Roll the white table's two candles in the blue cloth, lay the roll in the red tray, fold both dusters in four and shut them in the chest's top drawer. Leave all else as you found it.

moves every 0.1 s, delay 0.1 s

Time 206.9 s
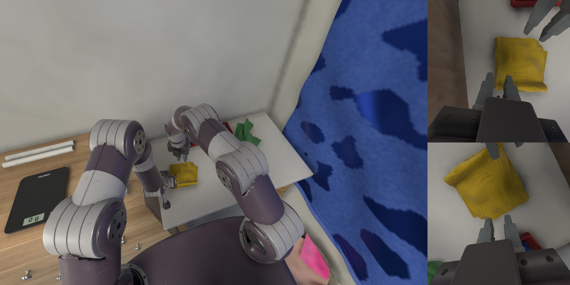C552 R462689371499600499403500524022e493584331 L448692342496586552600500508022e450573306 E480552

R529496511500517499500 L509496494496496499503
R530497512500518499500 L509496493496496499500
R530498512501518499500 L509497493496496500500
R531499512501518500500 L509496493496495500500
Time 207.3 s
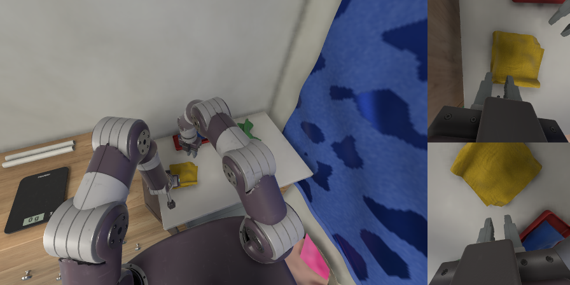C552 R475687377500600500412500548022e500582334 L452690339495588547599499514025e455570304 E480552

R530499513500518500500 L510496492496495499500
R530500513500518499500 L510496492496495499500
R530501514501519499500 L509496492496495499500
R530501514501519500500 L509496493496496499500
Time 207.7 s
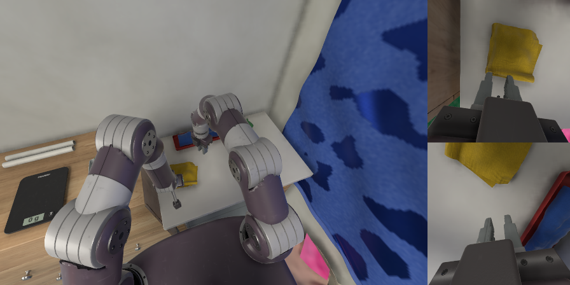C552 R488687383500600500428500570022e507582337 L456688336492591541598499521025e459567301 E480552

R530501514500520500500 L509496492496496499503
R529502513500519499500 L509496492496496499500
R528503513500518499500 L508496493497496499500
R527503513500518500500 L508497494497496499500
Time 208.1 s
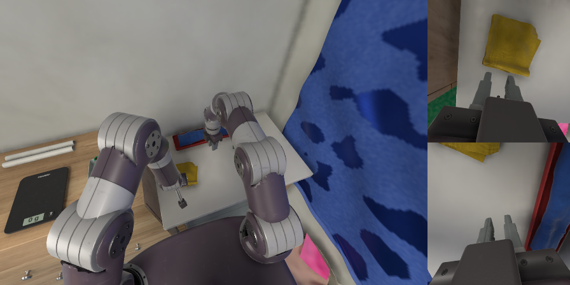C552 R501688389500600500451500587022e515583341 L459686334491593535596499528028e462564299 E480552

R526503513501518500500 L507497494497496500500
R525504513501518499500 L507497494497496500500
R524504512500517499497 L506498494497497499500
R522504511500516499500 L503500495
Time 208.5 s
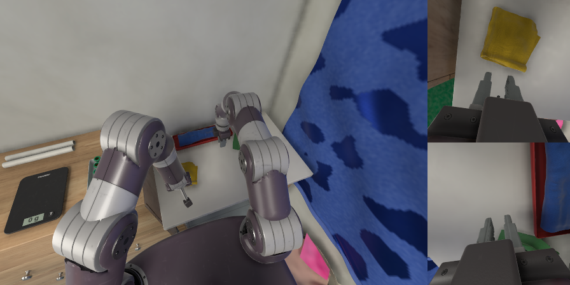C552 R512689395500600500477500597022e521587344 L463684332489595530594500533028e464562298 E480552

R521504511501516500500
R519505510501515500500
R518506509500515500500
R517507509500513499500
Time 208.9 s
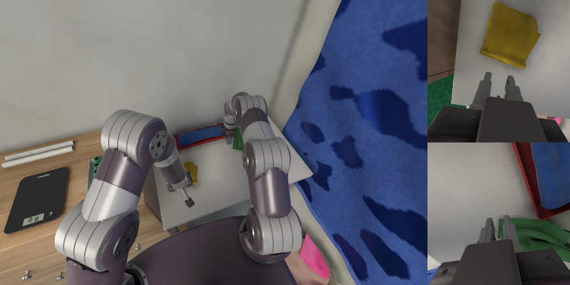C552 R521691400500600500500500600019e527591347 L463684331490595529594500534028e464562298 E480552

R516509508501512499500
R515516507501510500500
R513521506500508500500
R508516503500505500500
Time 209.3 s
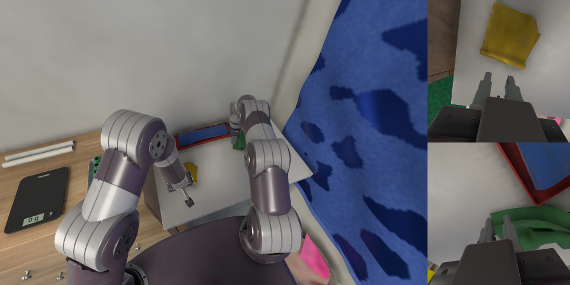C552 R528696404500600500517500599019e531599349 L463684331490595529594500534028e464562298 E480552

R502506500
hold
hold
hold
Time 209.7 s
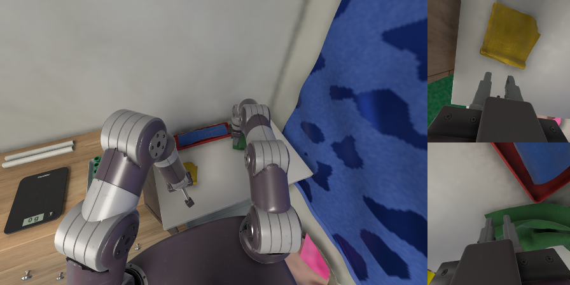C552 R530699405500600500520500598019e531600349 L463684331490595529594500534028e464562298 E480552

hold
L499501499
R499500499
hold
R499500499
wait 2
R498505500
R497511500
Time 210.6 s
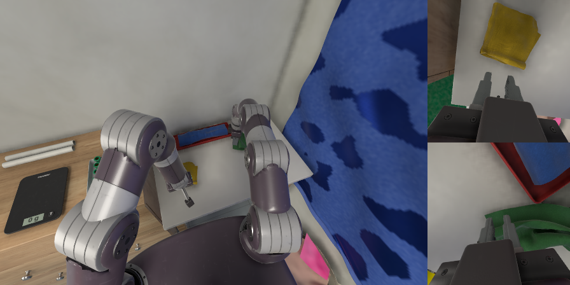C552 R529699405500600500519500598019e531600349 L463684331490595529594500534028e464562298 E480552

R497513500
R497512500
R498510499
R499507499
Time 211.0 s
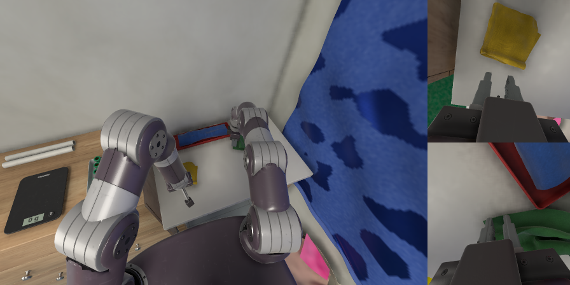C552 R528704405500600500519500598019e530605350 L463684331490595529594500534028e464562298 E480552

R499506499
R499505499
R500503499
hold
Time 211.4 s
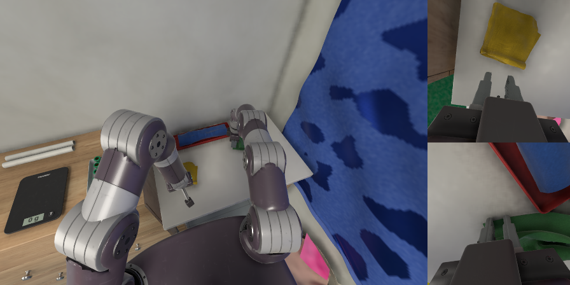C552 R528706405500600500519500598019e530607350 L463684331490595529594500534028e464562298 E480552

hold
R500503491 L499501499
R500503484
R500502479
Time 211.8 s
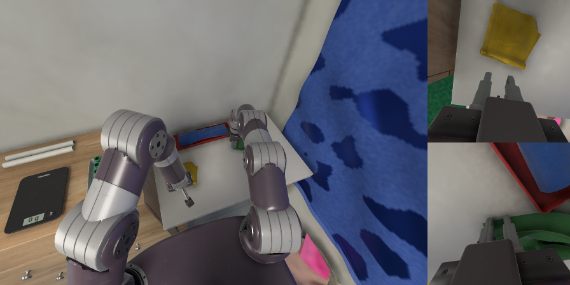C552 R528706404500600500519500598019e530605349 L463684331490595529594500534028e464562298 E480552

R499502478
R498502479
R497502479
R496502478
